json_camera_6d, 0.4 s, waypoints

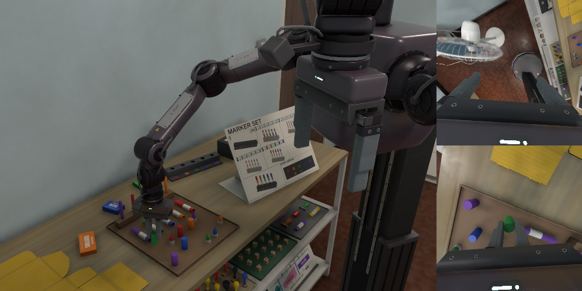R -201 280 1189, -1 94 35, -97 -9 21, 20. L 139 15 485, 1 90 44, -34 -41 84, 110. Base. Camera 1647, -1 -90 -44
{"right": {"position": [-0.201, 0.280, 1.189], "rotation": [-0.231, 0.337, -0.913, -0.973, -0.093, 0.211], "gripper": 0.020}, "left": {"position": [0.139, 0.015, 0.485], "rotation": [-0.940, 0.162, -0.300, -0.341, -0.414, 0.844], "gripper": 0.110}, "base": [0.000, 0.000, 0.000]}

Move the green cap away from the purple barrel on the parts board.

{"right": {"position": [-0.193, 0.313, 1.194], "rotation": [-0.231, 0.336, -0.913, -0.973, -0.092, 0.212], "gripper": 0.000}, "left": {"position": [0.138, 0.017, 0.484], "rotation": [-0.940, 0.162, -0.300, -0.341, -0.414, 0.844], "gripper": 0.110}, "base": [0.000, 0.000, 0.000]}
